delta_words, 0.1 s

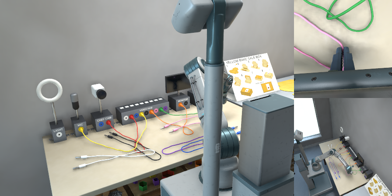R 379 667 1477, -20 96 17, 65 0 76, 3. Base. Camera 703, -2 35 94, 100 6 0

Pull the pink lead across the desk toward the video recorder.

R right 12 down 16 away 5 tipaway 0 close 3 B500500500
